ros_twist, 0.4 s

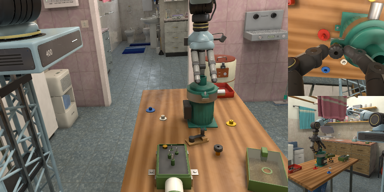R 643 260 188, 0 0 -100, 2 -100 0, 25, tips 0 -25 175, 30 126 156, 0 23 181, -30 126 156. Base. Camera 486 -658 488, -8 92 -39, 100 6 -7

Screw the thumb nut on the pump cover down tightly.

twist: {linear: {x: 0.000, y: 0.000, z: 0.004}, angular: {x: 0.00, y: 0.00, z: 1.07}}
gripper: {position: 0.041}
thumb: {thumb_x: 0.000, thumb_y: -0.030, thumb_z: 0.003}
index: {index_x: 0.000, index_y: -0.003, index_z: 0.003}
middle: {middle_x: 0.000, middle_y: 0.026, middle_z: -0.005}
ring: {ring_x: 0.000, ring_y: 0.000, ring_z: 0.000}
cmd_vel: {linear: {x: 0.000, y: 0.000}, angular: {z: 0.000}}
